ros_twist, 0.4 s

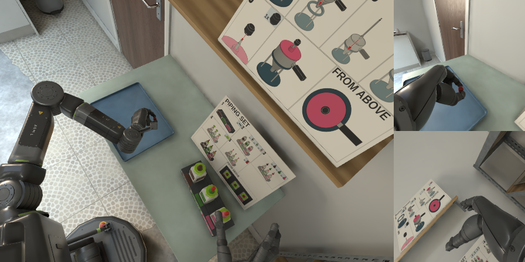R 531 -121 553, 63 77 11, 73 -63 26, 96, tips 15 -12 123, 21 106 124, 4 106 125, -13 107 122, -28 104 102. L 528 403 130, 61 8 -79, -10 -98 -18, 2, tips 15 -36 124, 16 -61 125, 7 -45 63, -10 -42 56, -22 -41 51. Base. Camera 359 -83 1067, 30 34 -89, 88 -45 13

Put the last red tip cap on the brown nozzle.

right_twist: {linear: {x: 0.000, y: 0.000, z: 0.000}, angular: {x: 0.00, y: 0.00, z: 0.00}}
right_gripper: {position: 0.096}
right_thumb: {thumb_x: 0.000, thumb_y: 0.000, thumb_z: 0.000}
right_index: {index_x: 0.000, index_y: 0.000, index_z: 0.000}
right_middle: {middle_x: 0.000, middle_y: 0.000, middle_z: 0.000}
right_ring: {ring_x: 0.000, ring_y: 0.000, ring_z: 0.000}
right_little: {little_x: 0.000, little_y: 0.000, little_z: 0.000}
left_twist: {linear: {x: 0.046, y: -0.216, z: 0.074}, angular: {x: 0.18, y: -0.03, z: -0.51}}
left_gripper: {position: 0.001}
left_thumb: {thumb_x: 0.000, thumb_y: 0.000, thumb_z: 0.000}
left_index: {index_x: 0.000, index_y: 0.000, index_z: 0.000}
left_middle: {middle_x: 0.000, middle_y: 0.000, middle_z: 0.000}
left_ring: {ring_x: 0.000, ring_y: 0.000, ring_z: 0.000}
left_little: {little_x: 0.000, little_y: 0.000, little_z: 0.000}
cmd_vel: {linear: {x: 0.000, y: 0.000}, angular: {z: 0.000}}
